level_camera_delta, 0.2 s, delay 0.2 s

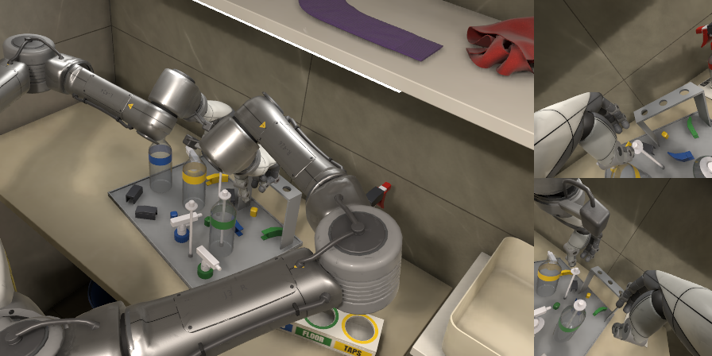R 45 728 858, 3 99 11, 58 -10 81, 26, tips 15 29 134, 26 71 135, 7 71 135, -11 43 71. L -27 755 1029, 7 99 9, -63 11 -77, 31, tips 15 -27 134, 26 -74 135, 6 -75 135, -11 -44 71. Base. Camera 976, 6 63 78, 99 -10 0

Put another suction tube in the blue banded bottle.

R500500500500500500501t500500500i500501500m500500500r500500500 L501533502500500500501t499500500i500500500m500500500r500500500 B500500500
